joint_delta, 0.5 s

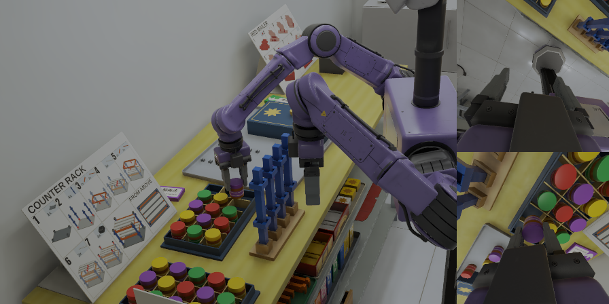R joints 133 -4 25 80 -1 -67 -67, 557 -72 116, 0 0 -100, 90 45 0, 42. L joints 169 71 52 120 6 -145 105, 332 302 347, 0 0 -100, -1 -100 0, 94. Torso joints 740. Base. Camera 327 1344 1035, 15 -86 -49, -99 -11 -11

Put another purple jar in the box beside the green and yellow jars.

R460493490493482538488490 L499500500500500500499500 B500500500
